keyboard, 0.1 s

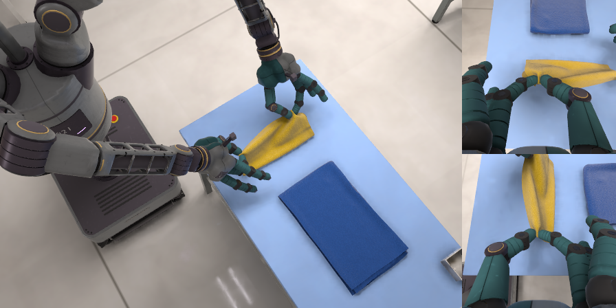R -39 1523 607, 51 79 34, 55 1 -84, 2, tips 0 -21 232, 37 124 232, 0 9 230, -37 124 232. L 156 1500 779, 33 80 -51, -83 -1 -55, 2, tips 0 17 231, 37 -124 232, 0 -13 234, -37 -124 232. Camera 2396, -4 93 37, 100 5 0

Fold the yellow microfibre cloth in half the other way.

R> s1 x2 L> d1 s1 x2
